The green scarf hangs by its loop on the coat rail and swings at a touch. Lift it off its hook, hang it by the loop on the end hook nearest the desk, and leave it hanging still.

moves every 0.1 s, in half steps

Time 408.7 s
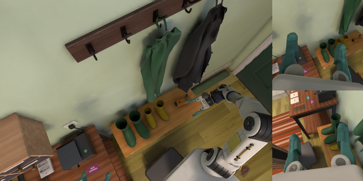C569 R556731309415541466460492591072e602653268 L452673232486544589594533498072e491691120

R501500496 L503502497
R504498499 L501498496
R505490497e500504527 L504488495e467466526
R506476495e500490527 L506476493e470452524
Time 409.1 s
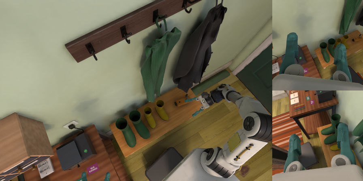C569 R556730309415541466460492591072e602652267 L451671233487544589594533498072e491690120

R506464493e502476530 L506462495e469438526
R506454495e500470527 L504454495e467432528
R503444497e497466522 L503444497e464426531
R503446497e497466524 L503446497e466428529
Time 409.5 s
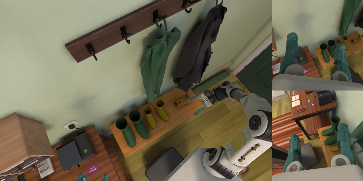C569 R556720309415541466460492591072e601643267 L451662233487544589594533498072e492682120

R503454497e500468527 L503452497e466430529
R505458497e502470530 L504456495e467432528
R505458497e502470530 L504454495e467432528
R505456497e502470530 L504454495e467432528
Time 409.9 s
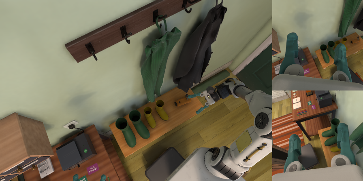C569 R556711309415541466460492591072e601634266 L451652233487544589594533498072e492672120

R506454495e502470530 L504454495e467430528
R506454495e502468530 L504454495e467430528
R506456495e502470530 L504454495e467430528
R503456497e501470532 L504454495e464430529
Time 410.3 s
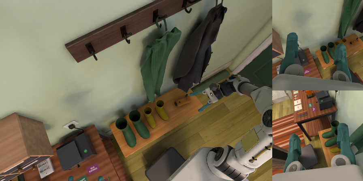C569 R557702309415541466460492591072e601625266 L451643232487544589594533498072e492663120

R505456497e501470532 L504454495e464430529
R505456497e501470532 L503454497e464430529
R505458497e503470532 L503456497e466430529
R506456495e502472530 L504456495e466430529
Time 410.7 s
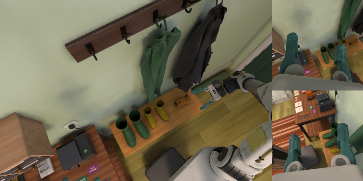C569 R556693309415541466460492591072e601616266 L451634233487544589594533498072e492654120

R506458495e501472532 L504458495e466432529
R506466495e504474537 L504464495e465434527
R503480497e507486540 L504478495e465444525
R505490497
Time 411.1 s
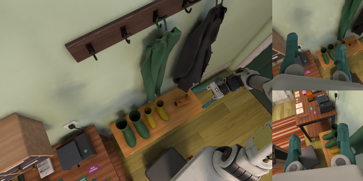C569 R556687309415541466460492591072e602608267 L451628233487544589594533498072e492646120

R505498497
hold
hold
hold
Re512518529
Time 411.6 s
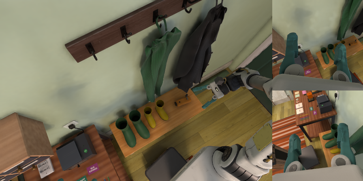C569 R556686309415541466460492591072e602608267 L451628233487544589594533498072e492646120

Re534524527
Re551530524
R507500496e563536521
Re569542521
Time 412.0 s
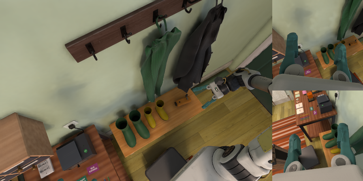C569 R556687309415541466459493591072e610609265 L451628233487544589594533498072e492646120

R507498496e573548522
Re575558522
Re576566525
Re572574526
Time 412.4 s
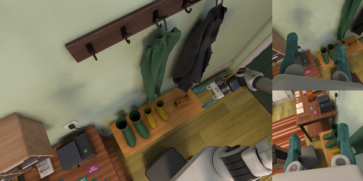C569 R557687309415541466459493591072e625616262 L451628233487544589594533498072e492646120

Re547560533
R506498495
hold
hold
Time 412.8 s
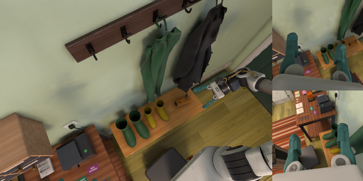C569 R557687309415541466460492591072e632622261 L452628233487544589594533498072e492646120

R493492502500506500500e478504546 L502500494
R484482512498512499500e464490543
R467470526497524497500e451476539
R454458534497532497500e453478532
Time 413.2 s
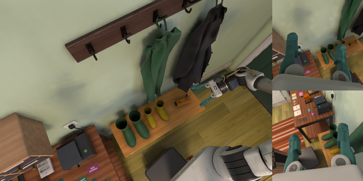C569 R553684312413541472467494594072e627617261 L452628233487544589594533498072e492646120

R446450540499538498500
R446444540500542500500
R454442543500544500500
R465440546502548501500e473488513
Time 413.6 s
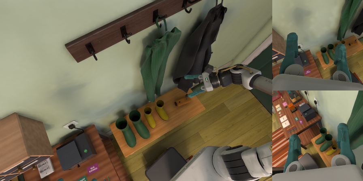C569 R541674321410543495493496600072e620611256 L451628233487544589594533498072e492646120

R475440547505548504500e481494513
R481438549507548504500e485496514
R489436549508550507500
R496436549508550507500
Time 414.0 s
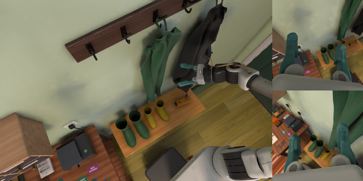C569 R533664331412542522521493597072e617608251 L451628233487544589594533498072e492646120

R503438547510550509500
R505438545512548510500
R507438540513546512500
R497438530513540512500
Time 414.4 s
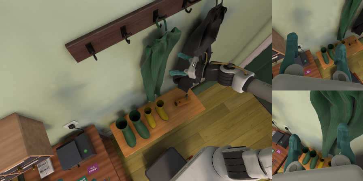C569 R527654338418536545543488589072e620609250 L451628232487544589594533498072e492646120

R493444525511536512500e563604638
R497446530511536512500e541614654
R500442534512538514500e501592642
R499440531514538517500
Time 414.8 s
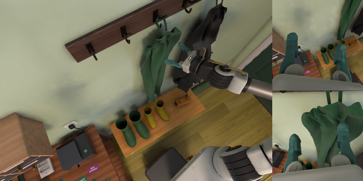C569 R524642345431524568567485573072e634627266 L452628233487544589594533498072e492646120

R499440525515536519500
R500442521515534519500
R504450516512528516500
R507464511509520511500
